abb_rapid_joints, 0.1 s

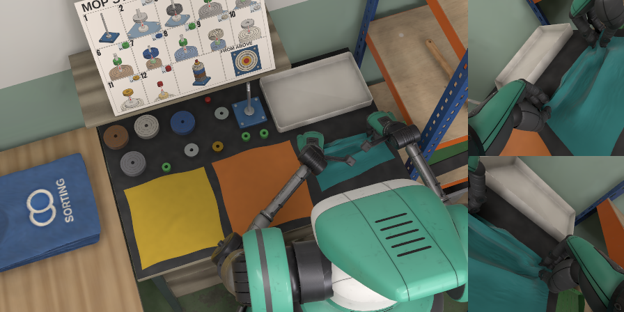R joints 10 19 -16 92 17 -57 5, 510 -191 17, 2 0 -100, 98 20 2, 0, tips 15 38 122, 22 50 126, 3 52 124, -13 47 122, -27 49 110. L joints 22 12 -49 89 0 -63 40, 472 -9 17, 1 -1 -100, -98 20 -1, 0, tips 18 -52 118, 22 -64 125, 4 -61 124, -13 -60 122, -28 -87 110. Torso joints 358. Base. Camera -261 254 1709, 41 -1 -91, -12 -99 -4
T_ROB_R: MoveAbsJ [10.3,19.3,-16.4,92.0,17.5,-56.9,5.3], vmax, fine, tool0;
T_ROB_R: g_MoveTo 0.0;
T_ROB_R: Set_thumb [14.7,37.7,122.3];
T_ROB_R: Set_index [21.6,50.3,125.7];
T_ROB_R: Set_middle [3.1,51.8,124.3];
T_ROB_R: Set_ring [-12.9,47.0,121.9];
T_ROB_R: Set_little [-27.2,48.7,109.5];
T_ROB_L: MoveAbsJ [22.0,12.2,-48.6,89.1,0.3,-63.2,40.2], vmax, fine, tool0;
T_ROB_L: g_MoveTo 0.0;
T_ROB_L: Set_thumb [18.2,-51.6,118.0];
T_ROB_L: Set_index [21.8,-64.1,125.4];
T_ROB_L: Set_middle [4.1,-61.4,124.1];
T_ROB_L: Set_ring [-12.8,-59.5,121.6];
T_ROB_L: Set_little [-27.9,-87.4,109.8];
Set_torso [357.9];
Set_base [0.0,0.0,0.0];

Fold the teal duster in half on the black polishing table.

T_ROB_R: MoveAbsJ [10.4,19.7,-16.2,93.1,17.9,-59.1,5.5], vmax, fine, tool0;
T_ROB_R: Set_thumb [19.2,68.3,107.1];
T_ROB_R: Set_index [18.6,27.2,114.4];
T_ROB_R: Set_middle [4.9,42.3,120.1];
T_ROB_R: Set_ring [-13.0,47.4,121.6];
T_ROB_R: Set_little [-27.1,49.1,109.5];
T_ROB_L: MoveAbsJ [22.4,12.2,-48.4,89.9,1.3,-65.4,39.4], vmax, fine, tool0;
T_ROB_L: Set_thumb [18.9,-67.6,108.7];
T_ROB_L: Set_index [20.3,-43.5,117.7];
T_ROB_L: Set_middle [4.3,-54.6,121.2];
T_ROB_L: Set_ring [-12.7,-59.3,121.4];
T_ROB_L: Set_little [-27.4,-87.8,110.0];
Set_base [0.2,0.0,0.0];
